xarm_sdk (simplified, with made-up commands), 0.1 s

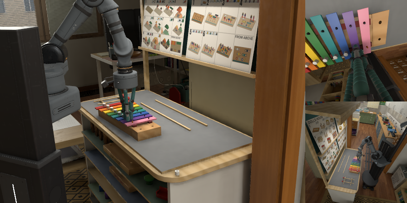R 340 -168 77, -1 0 -100, -8 -100 0, 13. Base. Camera -839 -883 586, 85 43 -31, 44 -90 -4
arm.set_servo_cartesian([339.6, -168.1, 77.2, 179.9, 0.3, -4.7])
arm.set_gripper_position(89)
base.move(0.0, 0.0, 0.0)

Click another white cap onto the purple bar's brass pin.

arm.set_servo_cartesian([339.5, -168.1, 78.2, 179.9, 0.3, -4.8])
arm.set_gripper_position(157)
